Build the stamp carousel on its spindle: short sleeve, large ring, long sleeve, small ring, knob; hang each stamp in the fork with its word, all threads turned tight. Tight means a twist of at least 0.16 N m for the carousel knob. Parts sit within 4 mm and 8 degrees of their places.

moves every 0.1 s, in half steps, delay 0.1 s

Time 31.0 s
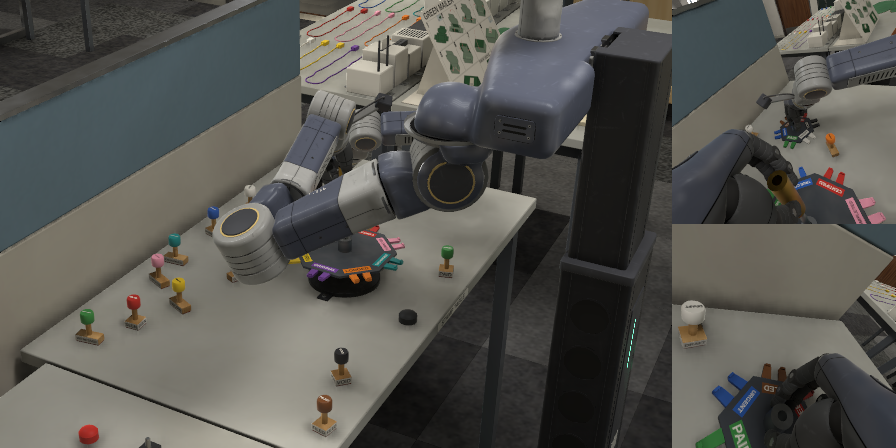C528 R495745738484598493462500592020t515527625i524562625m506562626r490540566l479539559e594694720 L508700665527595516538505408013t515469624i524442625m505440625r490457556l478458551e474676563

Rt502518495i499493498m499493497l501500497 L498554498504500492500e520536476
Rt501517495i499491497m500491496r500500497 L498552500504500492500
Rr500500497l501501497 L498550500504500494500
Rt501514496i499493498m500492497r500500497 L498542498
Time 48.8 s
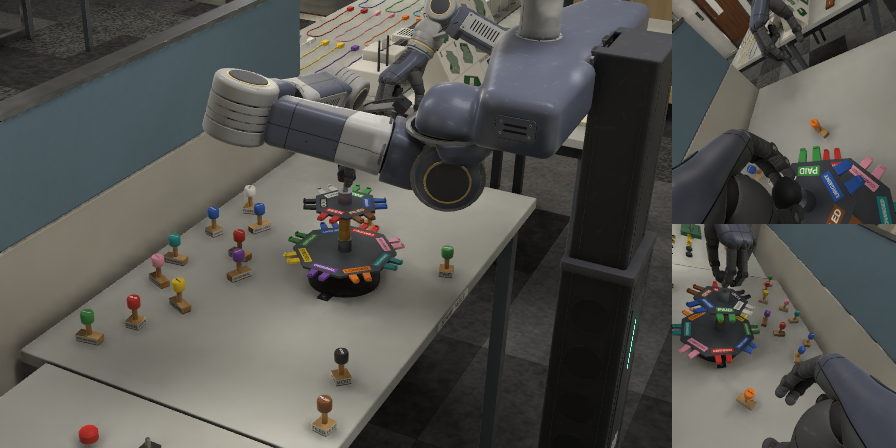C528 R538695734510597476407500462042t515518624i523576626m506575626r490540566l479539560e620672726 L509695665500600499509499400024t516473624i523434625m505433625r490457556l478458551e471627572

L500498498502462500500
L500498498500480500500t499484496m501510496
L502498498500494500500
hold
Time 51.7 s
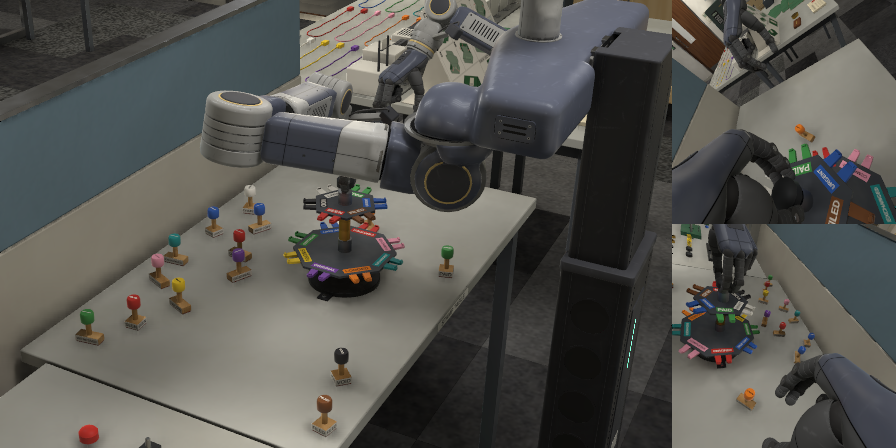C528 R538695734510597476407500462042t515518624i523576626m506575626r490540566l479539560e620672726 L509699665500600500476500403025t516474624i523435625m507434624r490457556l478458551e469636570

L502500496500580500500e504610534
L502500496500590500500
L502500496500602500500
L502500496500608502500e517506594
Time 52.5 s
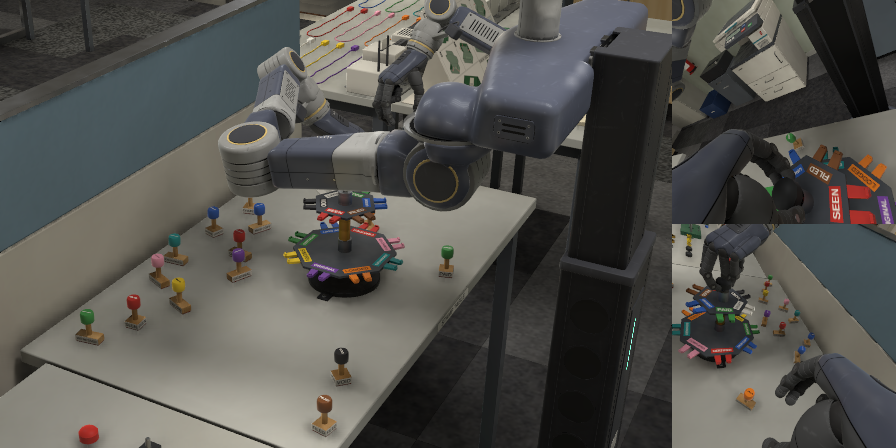C528 R538695734510597476407500462042t515518624i523576626m506575626r490540566l479539560e621672726 L508699665500600500400500508025t516475625i523435625m507435624r490457556l478458551e474655596

L502498496500574502500e532458562
L502496498500542504500
L502494498
L502494496502502502500
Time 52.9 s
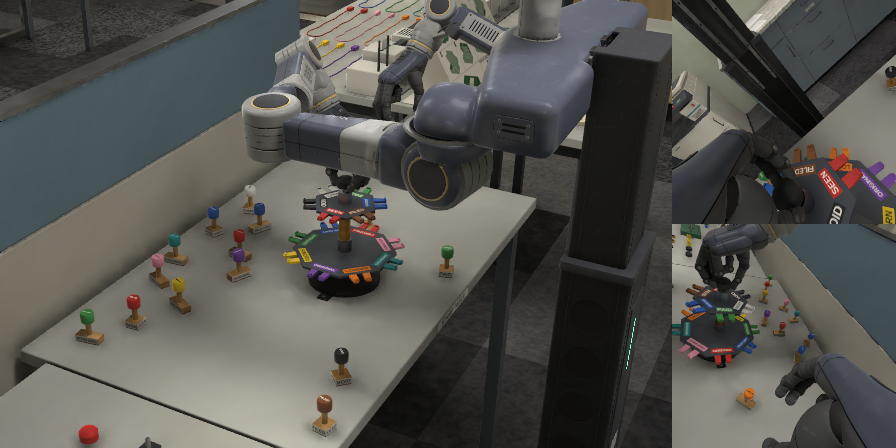C528 R538695734510597476407500462042t515518624i523576626m506575626r490540566l479539560e621672726 L508699665501600500418501558025t517475625i524436624m506435625r490457556l478458551e480649609

hold
L502494498500500502500
hold
hold
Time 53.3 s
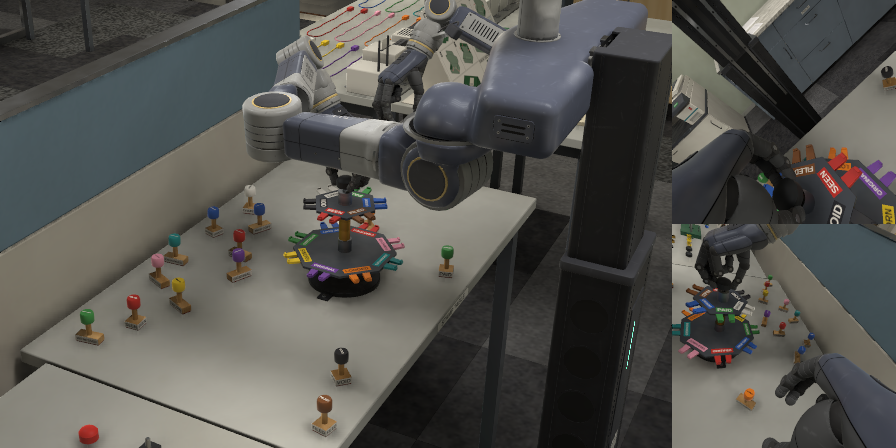C528 R538695734510597476407500462042t515518624i523576626m506575626r490540566l479539560e621672726 L508699665501600499419501559025t517475625i524436624m506435625r490457556l478458551e480649609

Lt498486496i499503499m500505498
Lt499495499i500501500m500502499
Lt500501500i500499500m500499500
Lt500502500i500498500m500498500
L502496496t500502500i500496500m500496500
Lt500503500i500495500m500495500
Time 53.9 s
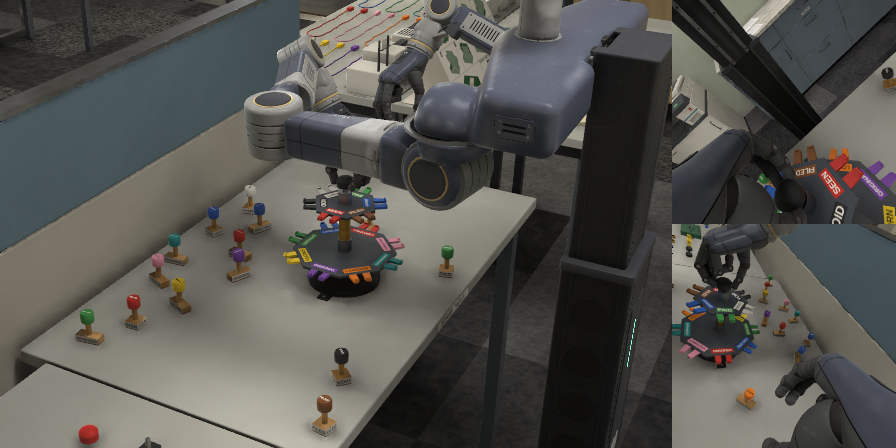C528 R538695734510597476407500462042t515518624i523576626m506575626r490540566l479539560e621672726 L509698665501600500419501559030t517478625i524434625m506433625r490457556l478458551e480649609

Lt498502499i500495500m500495500r500502504l501502502
L498500498500496502500r500501503l501503503
L500500498502472502500t498500500i500498501r500502506l500502505e488500482
L500500496502444504500m501499500r500501504
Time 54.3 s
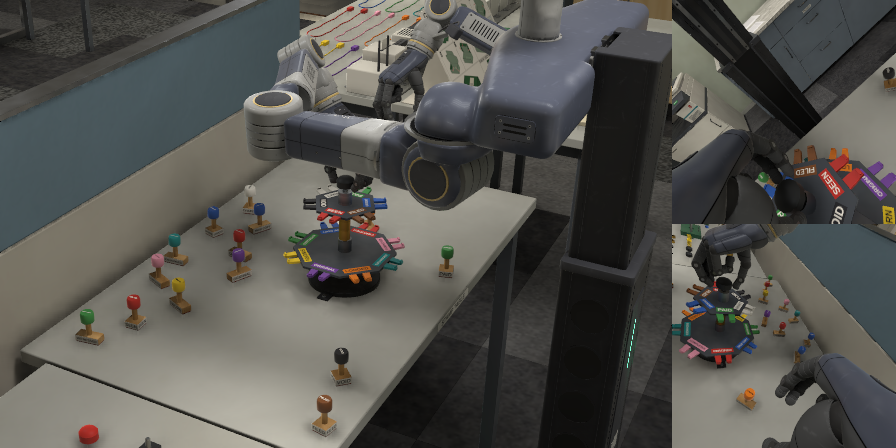C528 R538695734510597476407500462042t515518624i523576626m506575626r490540566l479539560e620672726 L509698665500600500417500556038t516481624i524428625m506428625r490459559l479461554e480649609

L500500496502420504500l500500503e464504430
L502500496502402506500t500499500i500499500r500500502
L502496498500392506500r500500502l501500502e467494410
L502496498500392506500r500500502
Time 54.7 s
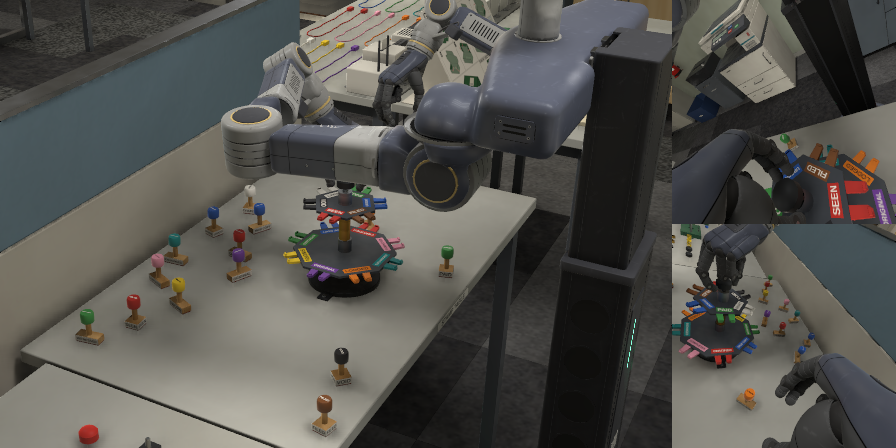C528 R538695734510597476407500462042t515518624i523576626m506575626r490540566l479539560e620672726 L508699665496600499400496494038t515480625i524427625m507427625r490460563l478461557e473650595

L502498498500392506500r500500502l500500502e482470422
L502498500498392504500r500500502e490448436
L502498500498402502500e500422458
L500498500498412502500
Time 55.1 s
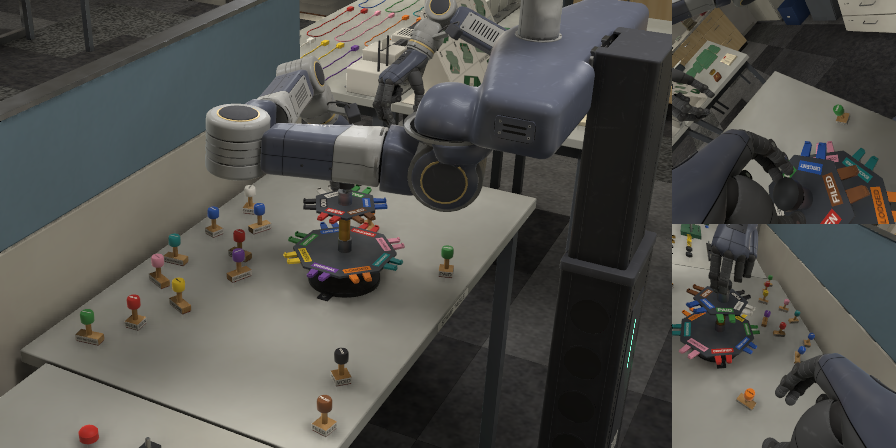C528 R538695734510597476407500462042t515518624i523576626m506575626r490540566l479539560e620672726 L508698665495600493436491424038t515480625i524426625m507427625r490460566l478461560e469642578

L500500498496418502500e518410498
L500500498496420500500
L500498498496422500500e524436522
L500498498496418500500e510484530
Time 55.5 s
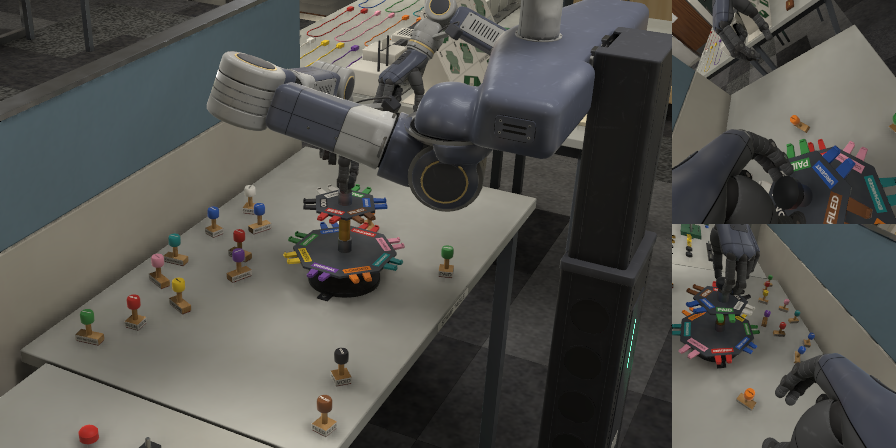C528 R538695734510597476407500462042t515518624i523576626m506575626r490540566l479539560e620672726 L508698665499599488491488401038t515480625i524426625m507427625r490460566l478461560e473623577

L500498498496412500500e496530538
L498498500496408498500e500532550
L498500498496400498500
L498500498496394496500e526490572
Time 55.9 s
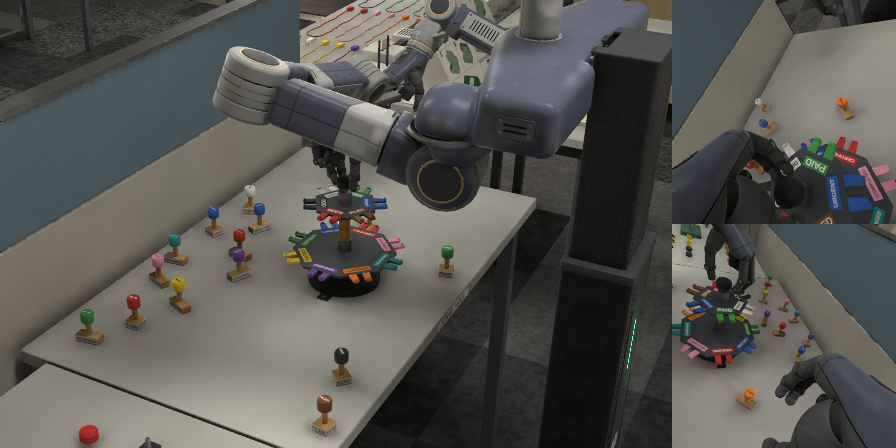C528 R538695734510597476407500462042t515518624i523576626m506575626r490540566l479539560e620672726 L508698665509599487554485417038t515480625i524426625m507427625r490460566l478461560e474624584

L498498496496390496500
L500498494496390496500e528500566
L500500494498392494500
L500500494500396494500e522510546
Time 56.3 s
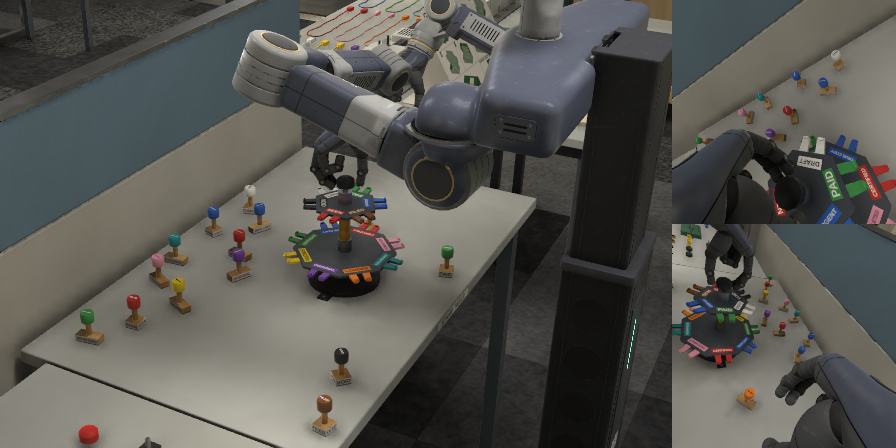C528 R538695734510597476407500462042t515518624i523576626m506575626r490540566l479539560e620672726 L508698665519598497597481484038t515480625i524426625m507427625r490460566l478461560e479622599

L500500492500410496500e520502536
L502498494500432498500e516496524
L502498496500466498500
hold
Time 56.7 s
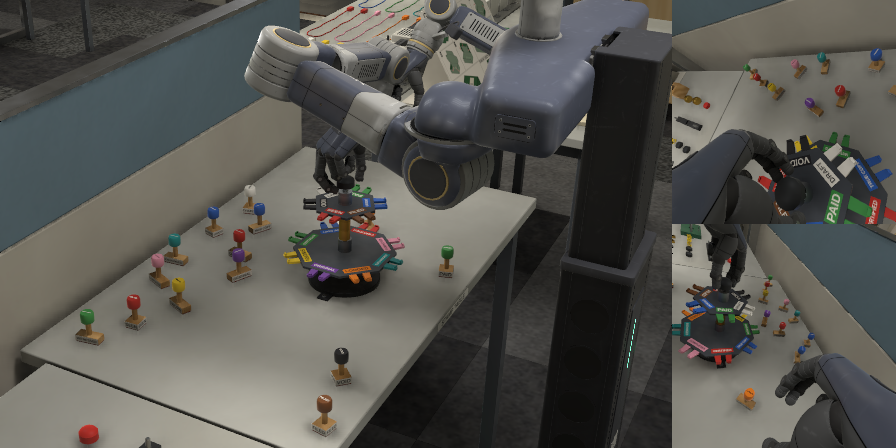C528 R538695734510597476407500462042t515518624i523576626m506575626r490540566l479539560e620672726 L508698665520597509588478541038t515480625i524426625m507427625r490460566l478461560e483623607

hold
L500500496500500500500
hold
Lt500495500i500506500m500505501
Li500510500m500510501
Lt500495500i500505500m500505500
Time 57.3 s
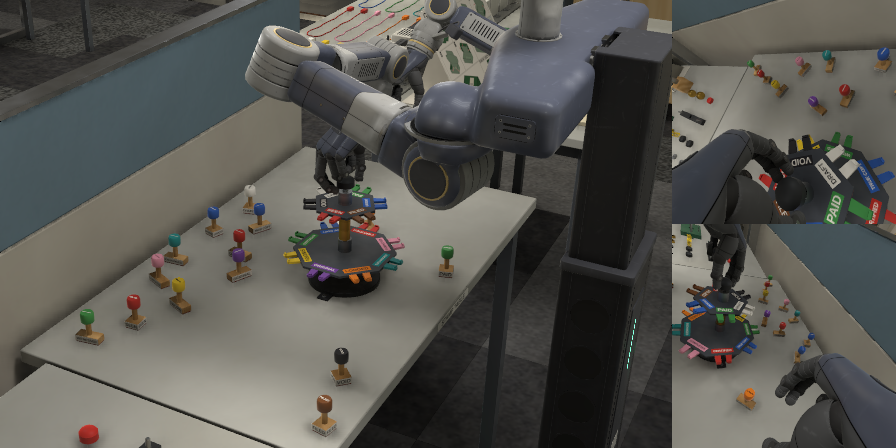C528 R538695734510597476407500462042t515518624i523576626m506575626r490540566l479539560e620672726 L508698665520597509588478542036t515479625i524428625m507428625r490460566l478461560e484623607

Lt500498499i499501499m500501499
L502500500502508500500t501491498i499503499m499503498r500500499l501500499
L502500500502534500500t501484496i499507498m499506497r500500497l501500497
L500498500500562500500t501482496i499510498m500508497e490492478
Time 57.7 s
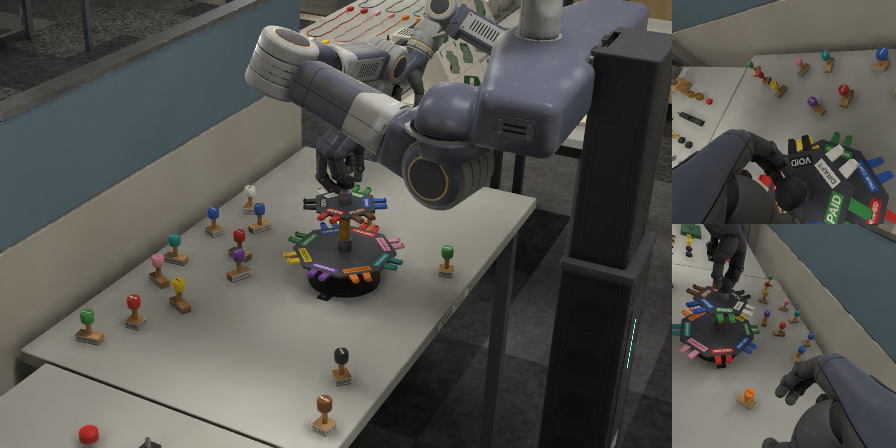C528 R538695734510597476407500462042t515518624i523576626m506575626r490540566l479539560e620672726 L508698665521597509590478537029t515476624i524431625m506432625r490460565l479461559e483623606

L500498502500586500500t501484496r500500497l501500497
L500498502500602498500t500484496r500500497l501500497e476494452
L502498502500610498500r500500497
L504498502502612500500r500500497l500500498e472508442
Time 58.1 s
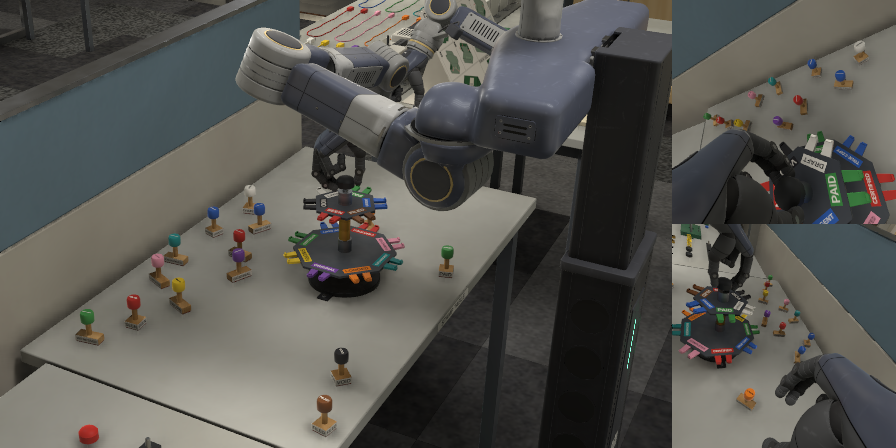C528 R538695734510597476407500462042t515518624i523576626m506575626r490540566l479539560e620672726 L508698665522597495596477482028t516475624i524432625m506432625r491460562l480461556e480622600

L506498502502610500500
L506498500500610500500r499499497l500499498e474526446
L508498498500606498500
L508498498500602498500e480540464
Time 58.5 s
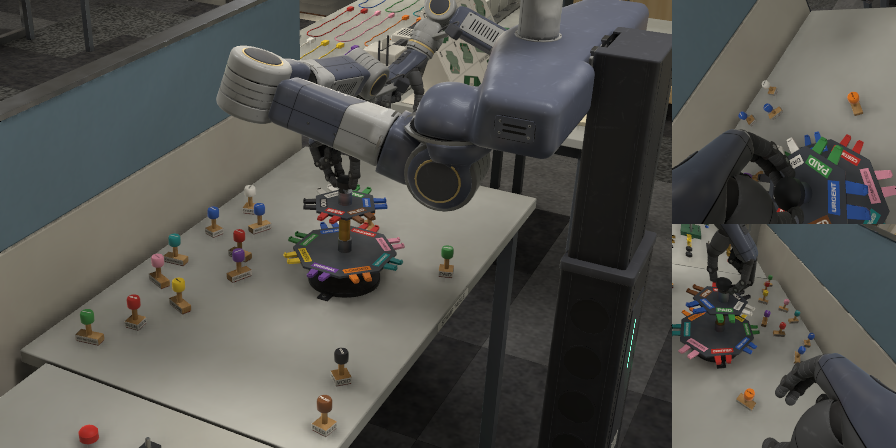C528 R538695734510597476407500462042t515518624i523576626m506575626r490540566l479539560e620672726 L508698665511597480550478416028t515475624i524432625m506432625r490460559l479461553e474625587

L508498498500602500500r500499499l500499499e484546478
L508498496500602500500e488552490
L508498496500600500500e492554502
L506498494500602500500r500499499l500499499e498552518
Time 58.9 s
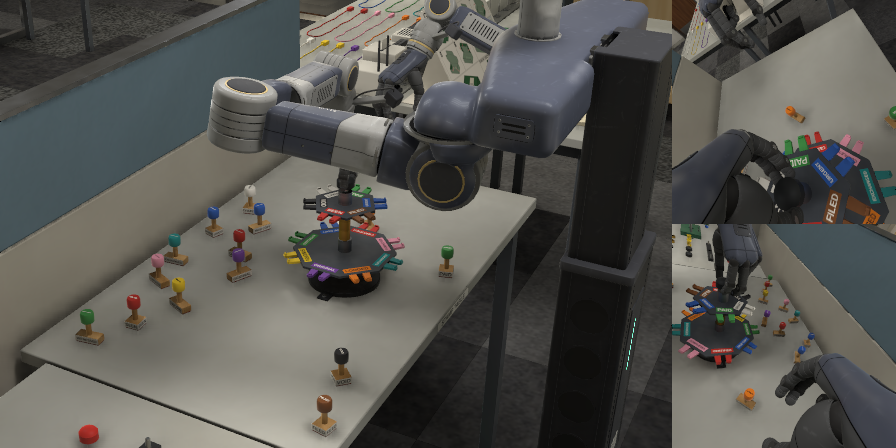C528 R538695734510597476407500462042t515518624i523576626m506575626r490540566l479539560e621672726 L508698665495597478478477405028t515475624i524432625m506432625r490459557l479459552e470635582

L506498494500604500500
Re496500502 L506498494500608500500t501486496i499506498m500507498r500499499e508536544
L504498492500612500500t501489498i499505499m500505499r499499499
L504498492500612502500t501486497m500506499e518514560
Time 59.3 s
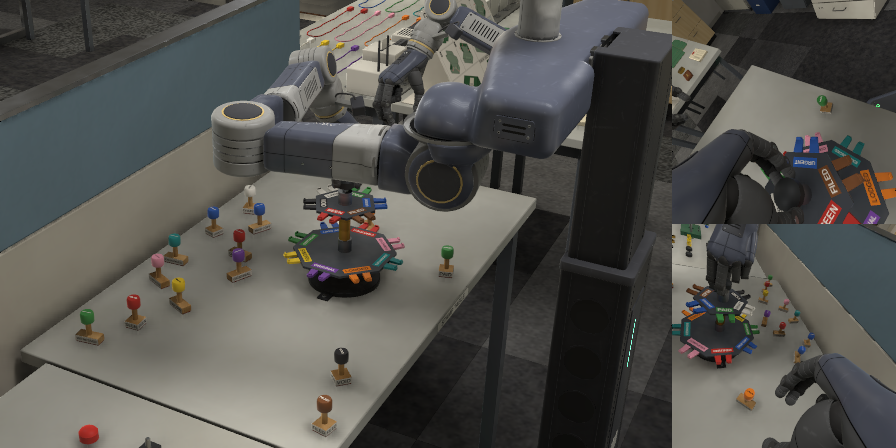C528 R538695734510597476407500462042t515518624i523576626m506575626r490540566l479539560e620672726 L508699665480598491412478457028t515476624i524433625m506433625r490458556l478458551e471647590

L502498492498612502500t500484496i499506498m500506498e522500562
L502498492498612502500t500482495i499507498m500507498e526496562
L500498492500612502500e528496560
L500498492500612502500e528484552
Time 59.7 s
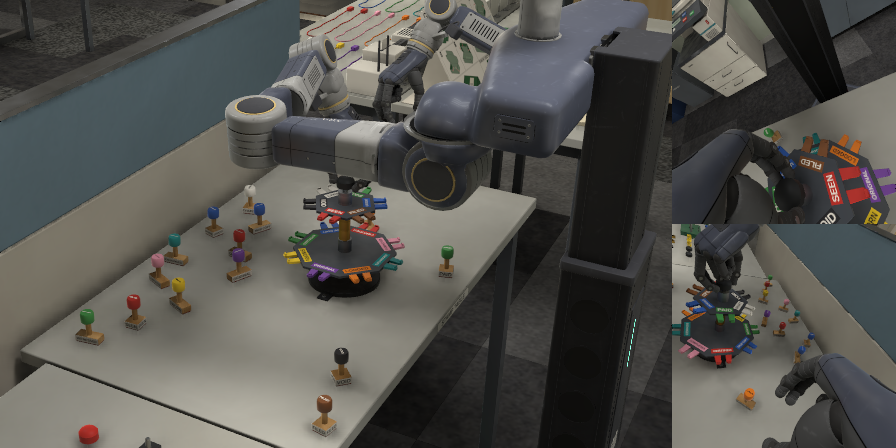C528 R538695734510597476407500462042t515518624i523576626m506575626r490540566l479539560e620672726 L509699665480598509410478537027t516476624i524434625m506433625r489457556l478458551e476647602

L500498492500600502500e526458544
L498498494500584502500e522446530
L500498494500558502500
hold
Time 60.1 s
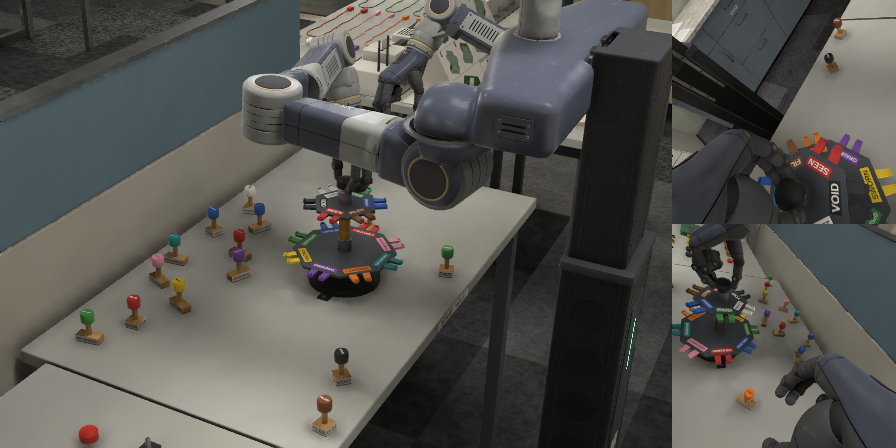C528 R538695734510597476407500462042t515518624i523576626m506575626r490540566l479539560e620672726 L508699665490598519450478584027t517476624i524433625m507434625r489457556l478458551e480640608

L502498496500506502500t498483495m500506498
hold
Lt497484496i499506499m500505498
Lt498492498i500503499m500503499
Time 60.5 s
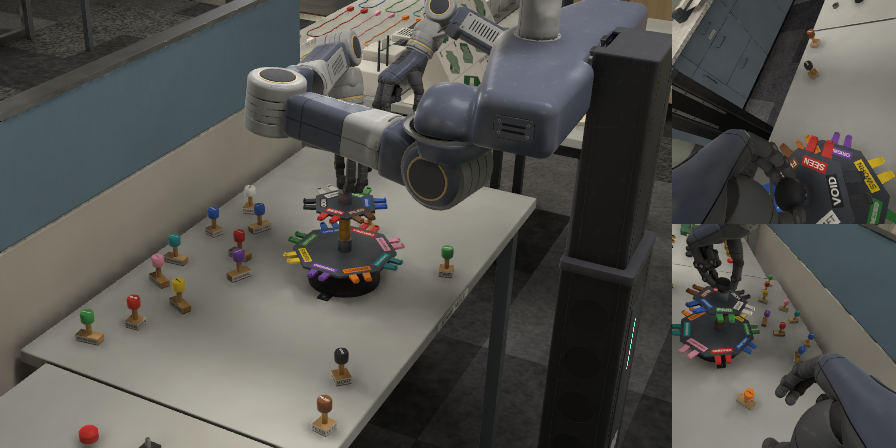C528 R538695734510597476407500462042t515518624i523576626m506575626r490540566l479539560e620672726 L508699665492598520459478589027t517476624i524433625m507434625r489457556l478458551e481639609

Lt501500500i500500499m500499500
Lt500501500i500498500m500498500
L500498496t500502500i500497500m500497500
L500498496500482504500t499503500i500496500m500496500e498492494
L500498498500454502500
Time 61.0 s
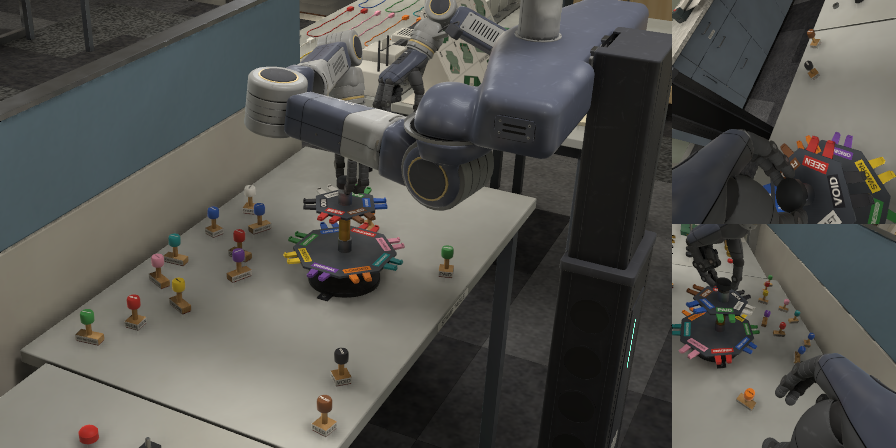C528 R538695734510597476407500462042t515518624i523576626m506575626r490540566l479539560e620672726 L509698665492598520460478589032t518479625i524431625m507432625r489457556l478458551e481639609

L500498500502426502500e486504480
L502500500502404502500t499500500m500498500r500501502l500501502e480502468
L502500500500394500500i500499501r500501503l500501503
L502500500500390500500t499499500r500502507l501502506e474500446
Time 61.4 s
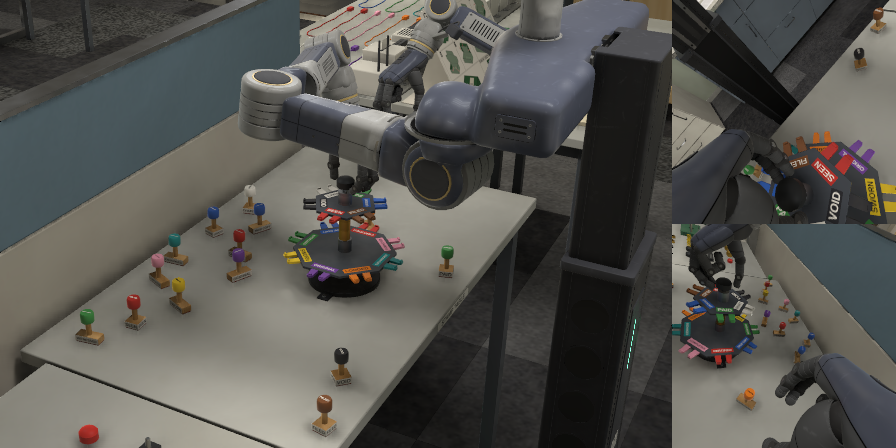C528 R538695734510597476407500462042t515518624i523576626m506575626r490540566l479539560e620672726 L509698665481597513421477557038t517481625i524428625m507428625r489458556l478458551e478639604

L502498500500390500500t499499500i500499500r500500505l501501504e476490442
L500498502500390500500r500500503l500500503e480480442
L500498502500390500500r500500502l500500502
L498498500502390500500t499500500r500500502e492458450
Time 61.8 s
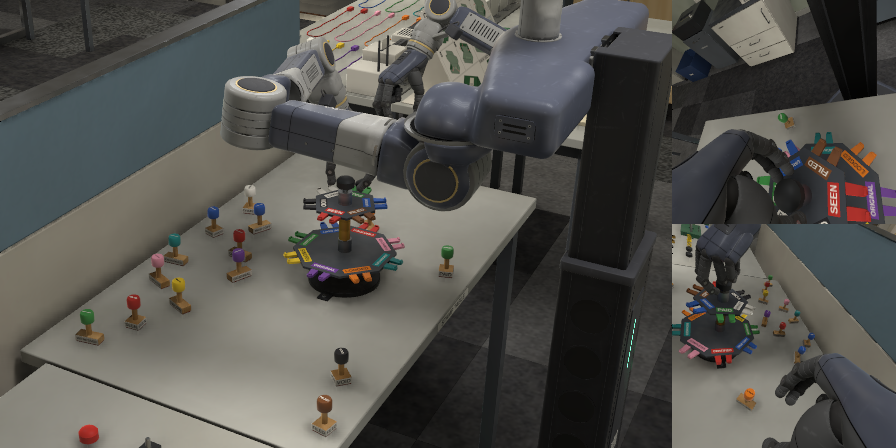C528 R538695734510597476407500462042t515518624i523576626m506575626r490540566l479539560e620672726 L509699665478597495405477480038t516480625i524427625m507427625r490459562l478460557e473637593

L498500500502392500500r500500502
L498500500500396500500r500500502l501500501e510434472
L500498500500402500500
L498498498500408500500r500501501e520444496
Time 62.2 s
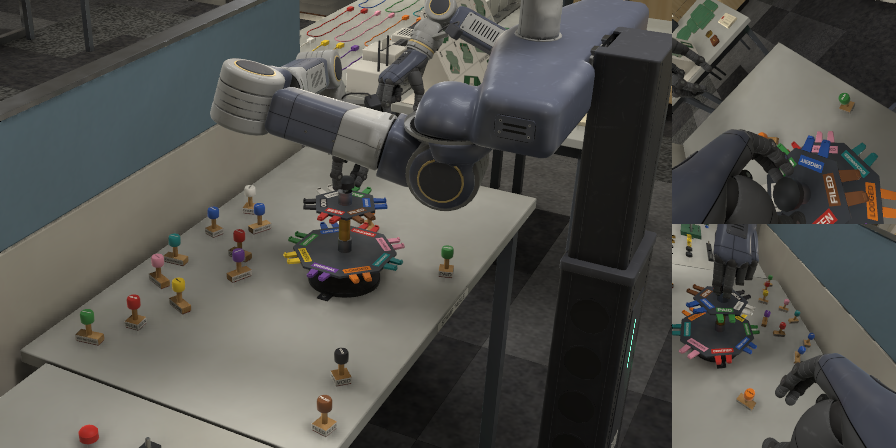C528 R538695734510597476407500462042t515518624i523576626m506575626r490540566l479539560e620672726 L508699665488597480450477417038t515480625i524427625m507427625r490459565l478460558e473625584

L498498498502412500500l500501501e512472502
L498498498502412500500e504496510
L498498498500410500500e492528518
L498500496500404500500e494536530
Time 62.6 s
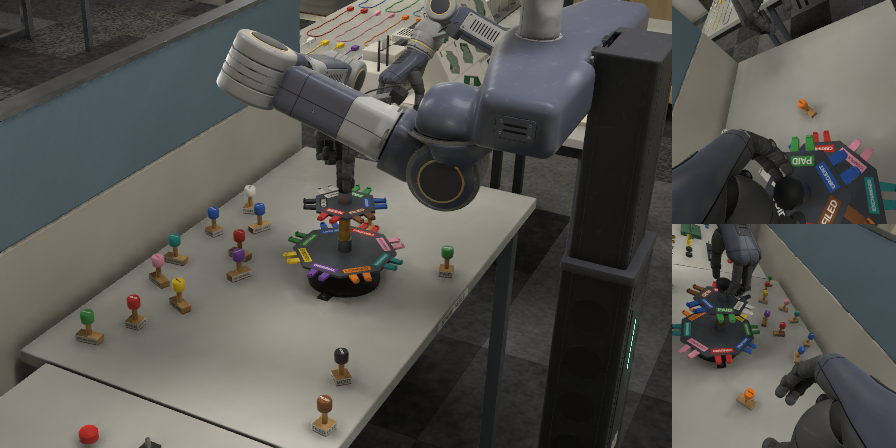C528 R538695734510597476407500462042t515518624i523576626m506575626r490540566l479539560e620672726 L508698665504597478521477405038t515480625i524427625m507427625r490460566l478461560e475620585

L498500496500396500500
L498498496500390500500e512514554
L498498494500388500500
L500500494500388500500
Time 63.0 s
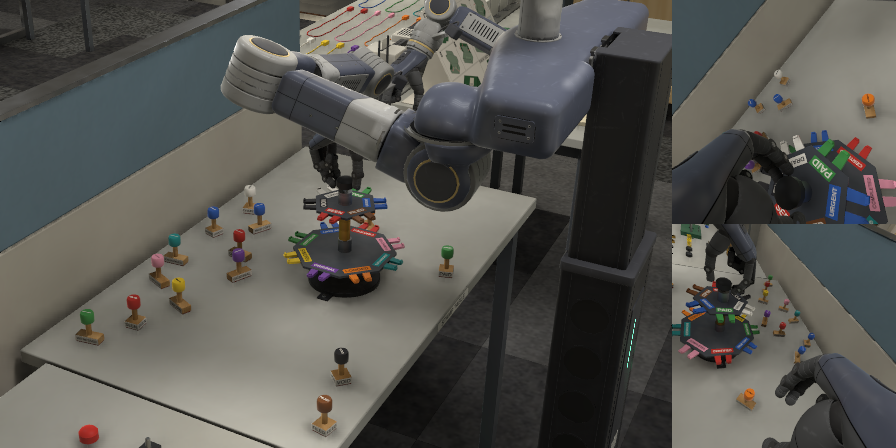C528 R538695734510597476407500462042t515518624i523576626m506575626r490540566l479539560e620672726 L508698665518597486577477440038t515480625i524427625m507427625r490460566l478461560e476623592

L500500492500388500500e528502558
L500500492500396500500e528500550
L502498494500412502500e524498540
L502498494498438500500e518496526
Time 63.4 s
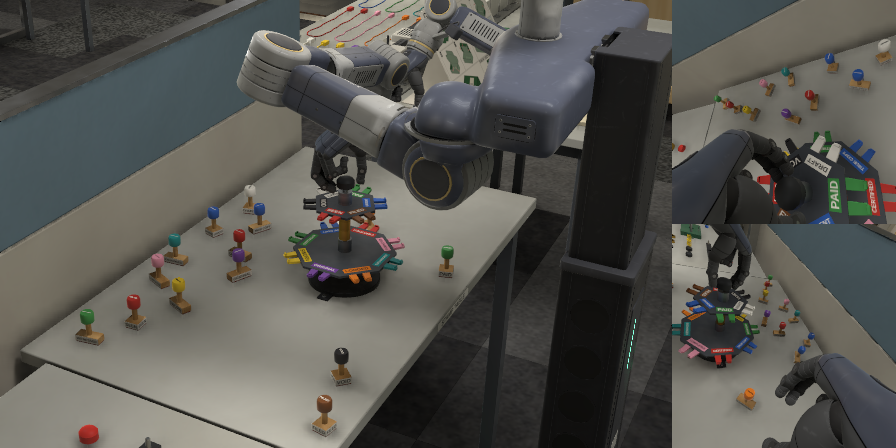C528 R538695734510597476407500462042t515518624i523576626m506575626r490540566l479539560e620672726 L508699665522597504596477515038t515480625i524427625m507427625r490460566l478461560e481624604

L502498496500470500500
hold
hold
hold
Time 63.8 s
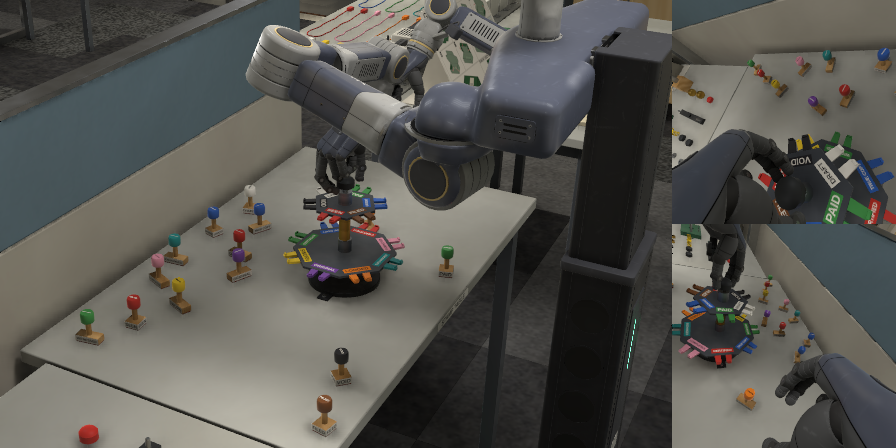C528 R538695734510597476407500462042t515518624i523576626m506575626r490540566l479539560e620672726 L508698665520597510588478542038t515480625i524427625m507427625r490460566l478461560e484623607

L500500498t500494500i500507500m500505500
Li500510500
Lt500494500i500504500m500505500
L500500496500506500500t500500499i499498500m500505500
L502500498500528500500t501494498i499503499m499502499
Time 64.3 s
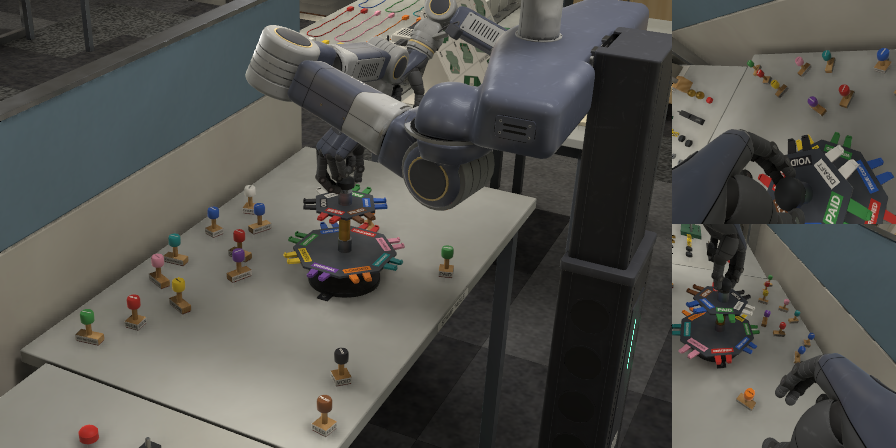C528 R538695734510597476407500462042t515518624i523576626m506575626r490540566l479539560e620672726 L508698665520597510588478542030t515477625i525432626m507431625r490460566l478461560e484623607

L500498500500556500500t501488497i499507498m499503498r500499498l501499498
L500498500500582500500t500486497i499508499m500504498r500500497l501499497e484488466
L500498502500602500500r500500497
L502498502500610498500r500500497l501500498e474500448
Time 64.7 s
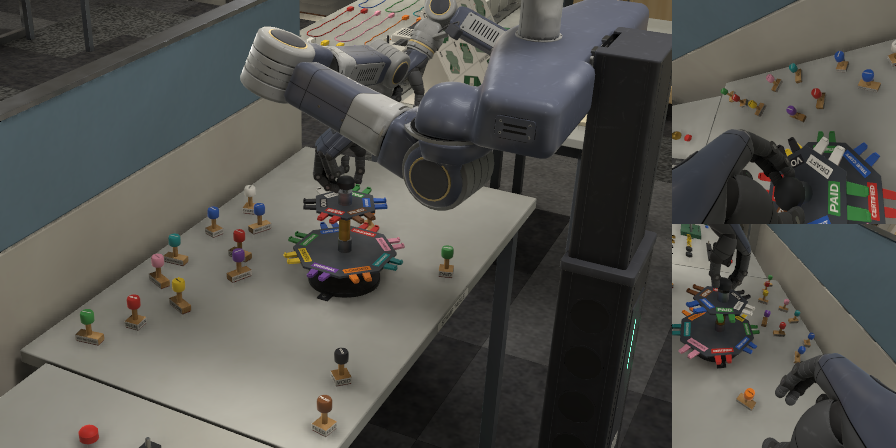C528 R538695734510597476407500462042t515518624i523576626m506575626r490540566l479539560e620672726 L508699665522597501597478505028t516475624i524432625m506433625r490460564l479460558e482622603

L504498500500610498500t500487497m500505498r500500497l501500498
L504500500502610500500t500488497l500500498e472516442
L506500500502610500500t500486497i499508498r500500497l500500498
L506498500500606500500t500488497i499506498m500504499l500500498e476532452
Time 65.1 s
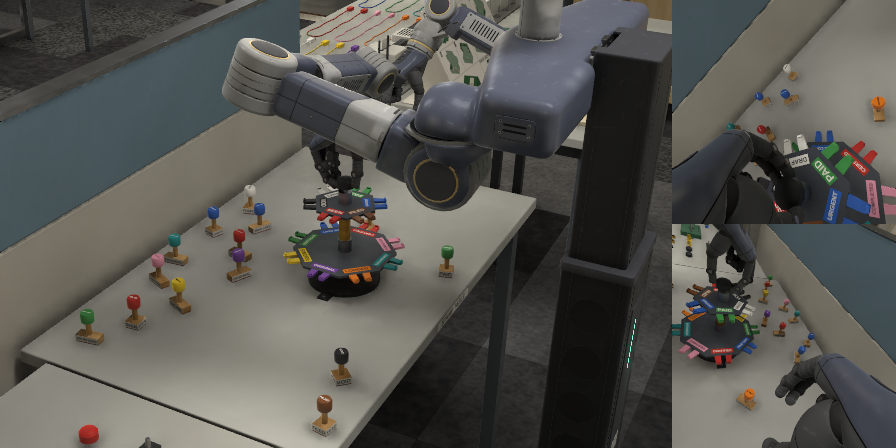C528 R538695734510597476407500462042t515518624i523576626m506575626r490540566l479539560e620672726 L508699665516597484569477432027t515475624i524433626m506433625r490460561l479460555e476623591

L506498498500602498500r500499497l500499498
L506498498500600498500m500505499l500499498e484544474
L506500498500598500500r500499498
L506498496500598500500r500499499l500499499
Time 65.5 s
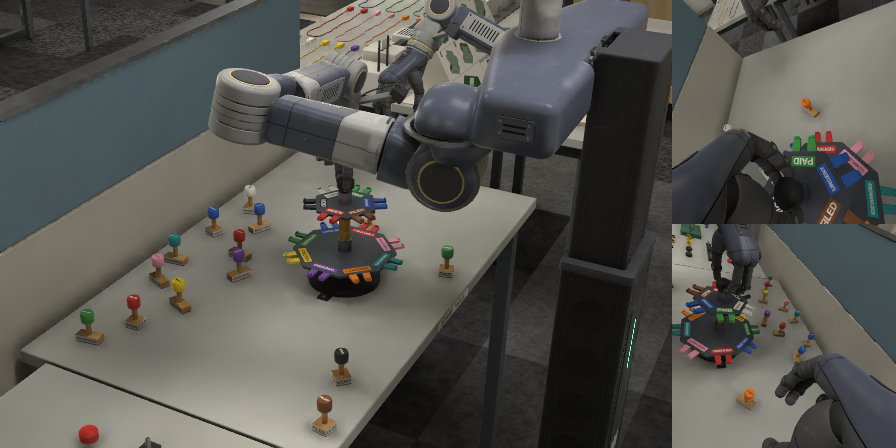C528 R538695734510597476407500462042t515518624i523576626m506575626r490540566l479539560e620672726 L508699665501597477501477403028t515475624i524432625m506432625r490459558l478459552e471632582

L506498494500600500500e496550512
L506500494500604500500r500499499l500499499
Re498500500 L506498494500608500500r500499499e508538540
L506498492500610500500t500487497r500499499
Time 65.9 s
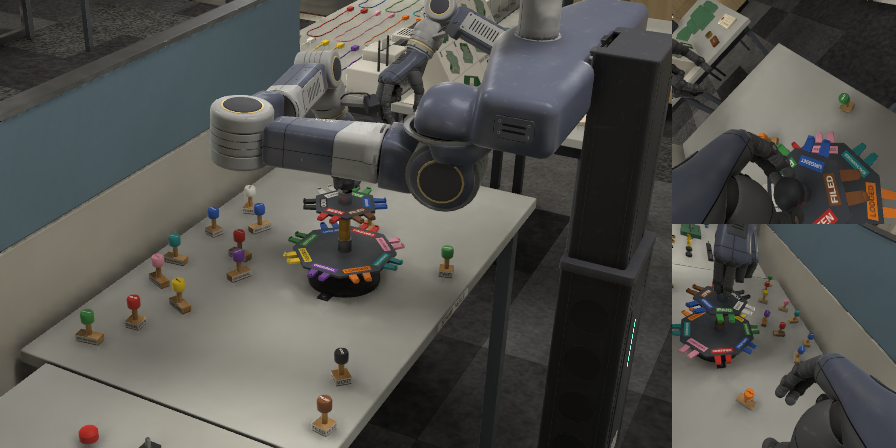C528 R538695734510597476407500462042t515518624i523576626m506575626r490540566l479539560e620672726 L508699665485597483434477428028t515475624i524433625m506433625r490458556l478458551e470643585

L504500492500612500500t500485496i499507498m500505498e516518556
L504498492500612502500t501483496i499508498m500506498e520504560
L502498492500612502500t501482496e524500560
L502498492500612502500m500506498e526496558
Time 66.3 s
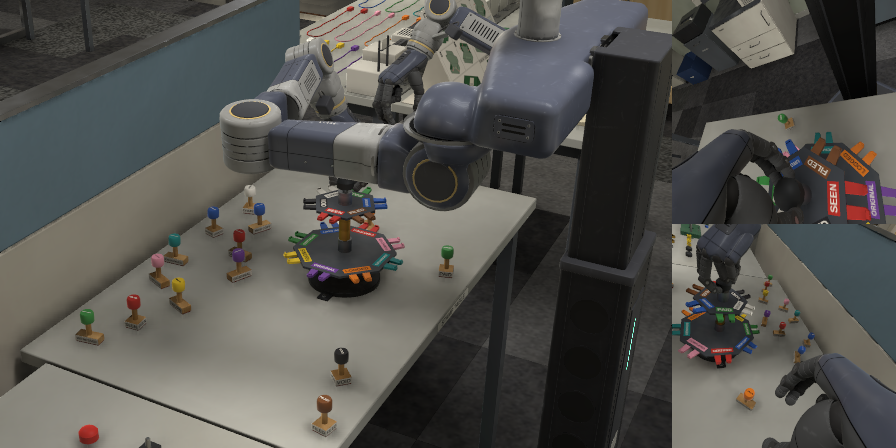C528 R538695734510597476407500462042t515518624i523576626m506575626r490540566l479539560e620672726 L508699665478598500402478501027t515475624i523433625m506433625r490457556l478458551e473647596

L500498492500612502500e528492556
L500498492500606502500e526472546
L500498492500590502500e522456534
L500498494500566502500e518452522
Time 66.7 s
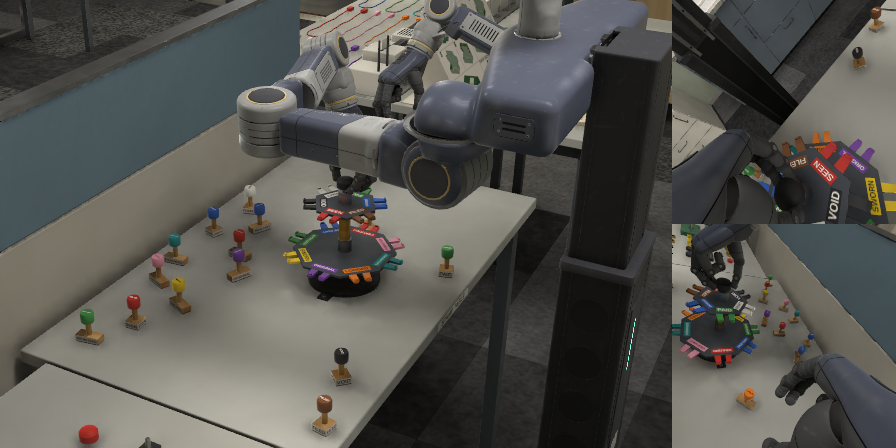C528 R538695734510597476407500462042t515518624i523576626m506575626r490540566l479539560e620672726 L508699665486597517434478572027t515475625i524434625m506433625r490457556l478458551e479645606

L500498494500534502500
hold
L502498496500502502500t499482495
hold
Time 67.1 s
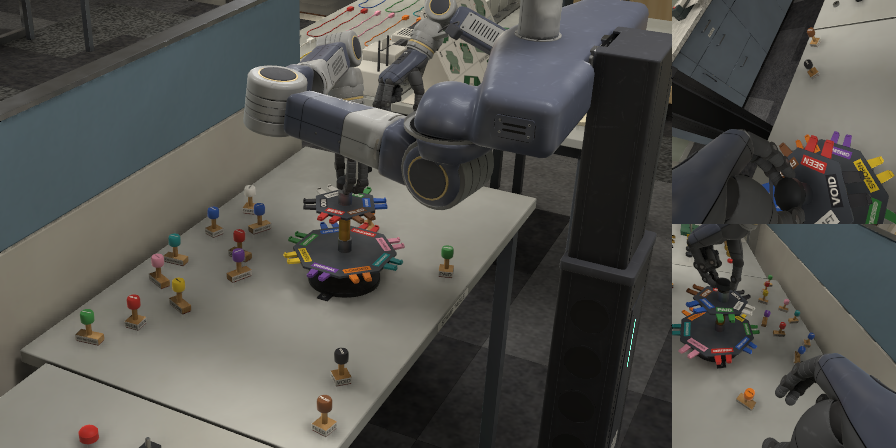C528 R538695734510597476407500462042t515518624i523576626m506575626r490540566l479539560e620672726 L508699665492597521459478588027t516475625i524433625m506434625r490457556l478458551e481639609

Lt499489498i499505499m500503499
Lt500498500i500501500m500501500
Lt500501500i500499500m500499500
Lt500502500i500497500m500497500
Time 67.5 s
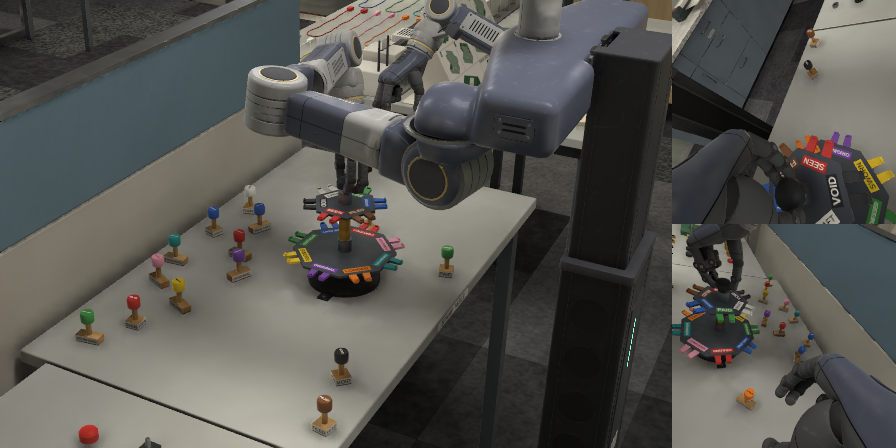C528 R538695734510597476407500462042t515518624i523576626m506575626r490540566l479539560e620672726 L509699665492598520459478589029t516477625i524433625m506433625r490457556l478458551e481639609

L500498496500490502500t499503500i500496500m500496500
L500498498500464502500t499503500i500496500m500496500e494502490
L500500498500434502500e488504482
L500500498500410502500m500498500r500501502l500501502e482504472
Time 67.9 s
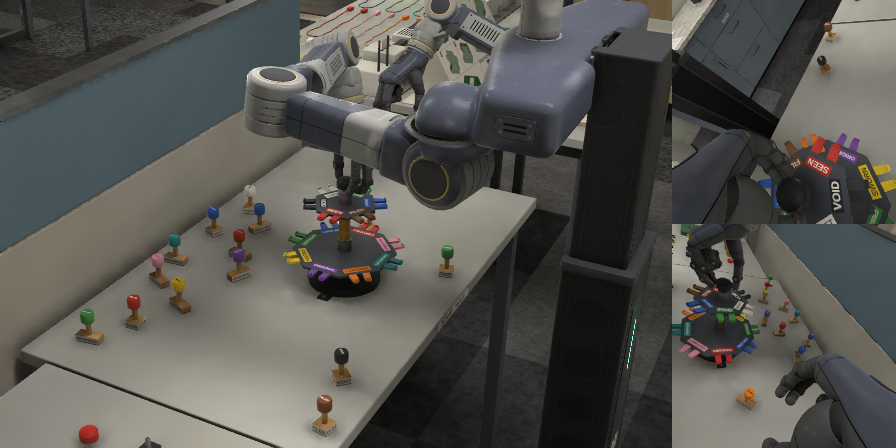C528 R538695734510597476407500462042t515518624i523576626m506575626r490540566l479539560e620672726 L509699665486597517438478575038t515481625i524428625m506429625r490457556l478458551e479639607

L502500500500396500500t500500499i500499500r500501503l500501503e476500456
L504498500502390500500t500499499r500502507l501502506
L502498500500390500500l501501504e476492446
L500500502500390500500m500499500l500500503
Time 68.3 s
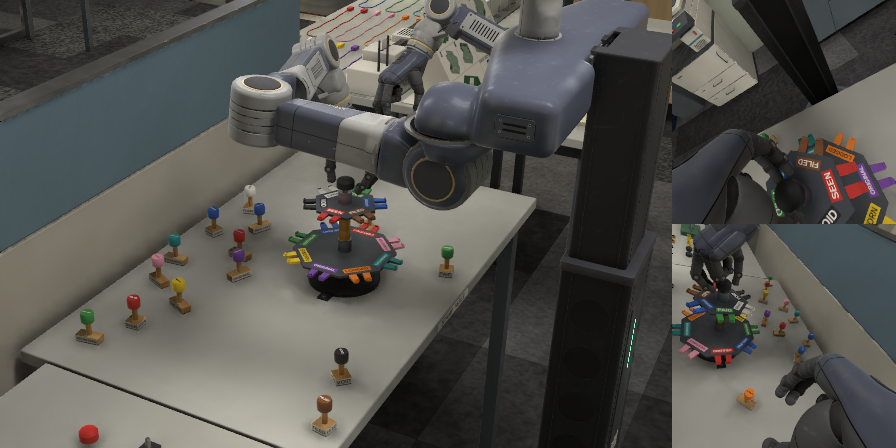C528 R538695734510597476407500462042t515518624i523576626m506575626r490540566l479539560e620672726 L509699665478597504404477516038t516480624i524427625m506427625r490459561l478460555e475639599

L500498502500390500500r500500502l500500502e484474444
L500498502500390500500r500500502
L498498500500390500500r500500502e498448456
L498498500502394500500r500500502l500500501
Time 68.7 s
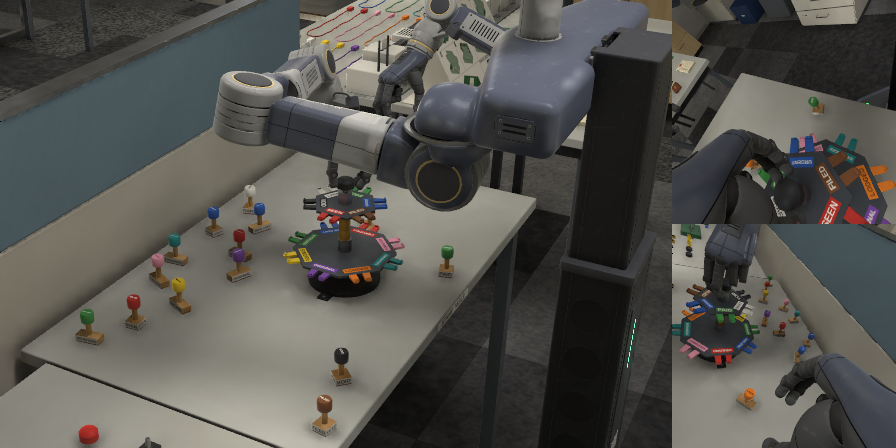C528 R538695734510597476407500462042t515518624i523576626m506575626r490540566l479539560e620672726 L509699665482597485424477440038t516480624i524427625m506427625r490460564l478460558e472633588

L498498500502400500500e520426486
L500500498500406500500e522438498
L500498498500412500500l501501501e514466502
L498498498500414500500e500502506
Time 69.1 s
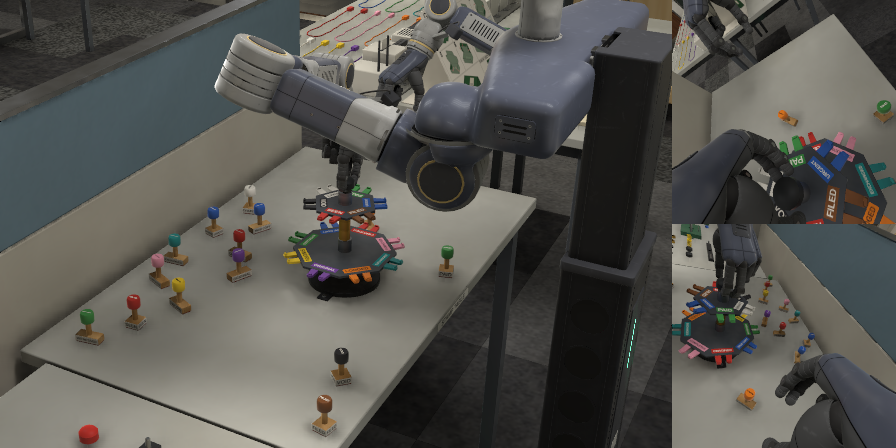C528 R538695734510597476407500462042t515518624i523576626m506575626r490540566l479539560e620672726 L508699665496597477485477404038t516480624i524427625m506426625r490460566l478460559e475619583

L496500498500410500500e490532514
L496500496502406500500e492538524
L498498496502398500500
L500498496500392500500e514508552
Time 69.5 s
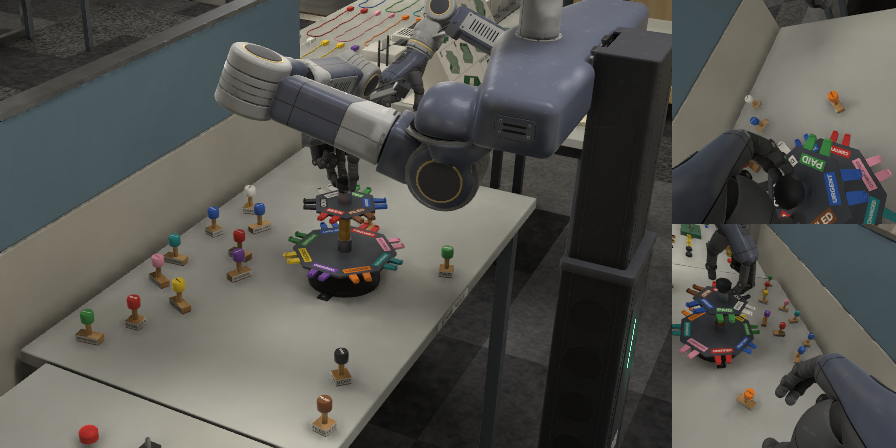C528 R538695734510597476407500462042t515518624i523576626m506575626r490540566l479539560e620672726 L508699665512597481549477416038t516480624i524427625m506426625r490460566l479461560e474622586

L500500496500388500500
L498500494500388500500
L498498492498388500500e528500560
L500500492498392500500e526504554
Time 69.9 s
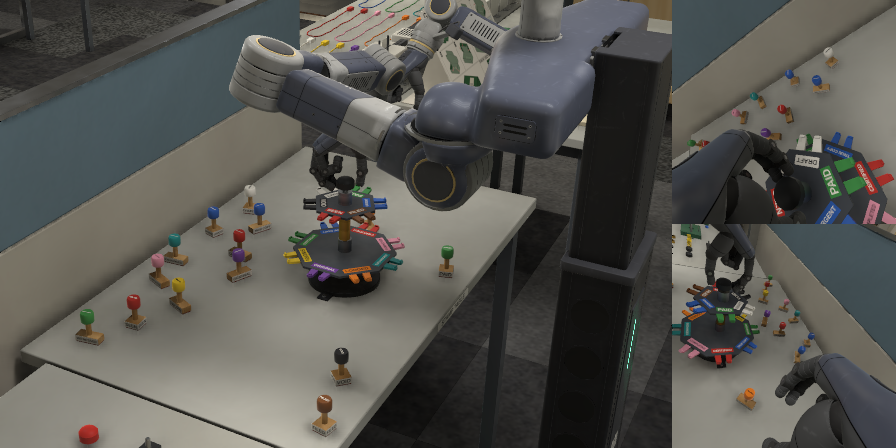C528 R538695734510597476407500462042t515518624i523576626m506575626r490540566l479539560e620672726 L508699665523597498597477491038t516480624i524427625m506426625r490460566l479461560e480624601

L502500494500408502500e522504542
L502500494500430500500e520496530
L502498496500460500500
hold
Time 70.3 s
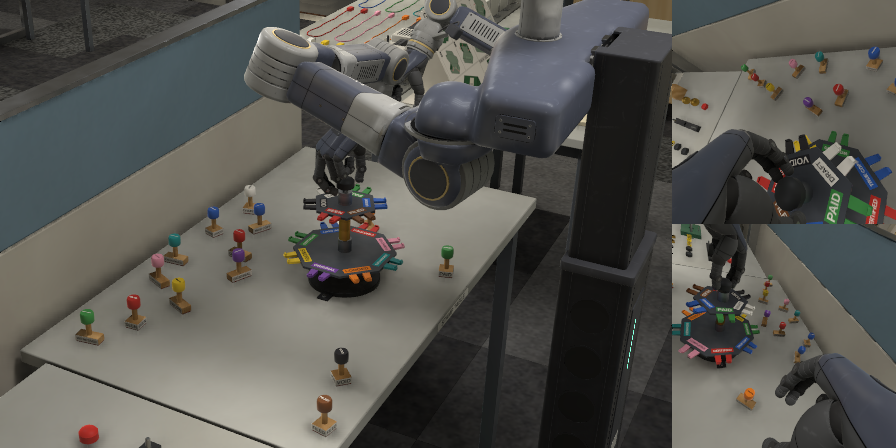C528 R538695734510597476407500462042t515518624i523576626m506575626r490540566l479539560e620672726 L508699665521597509589477540038t516480624i524427625m506426625r490460566l479461560e483624607

hold
hold
Lt499491500i500505500m500509500
Lt499490500m500510500
Lt500496500i500505500m500505500
